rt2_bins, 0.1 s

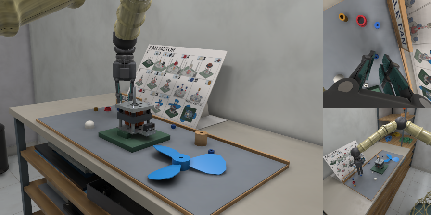R 873 7 68, -1 -1 -100, 61 -79 0, 22. Camera 52 -647 326, 83 50 -26, 52 -85 3

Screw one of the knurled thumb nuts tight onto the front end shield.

0 129 128 128 128 128 128 204
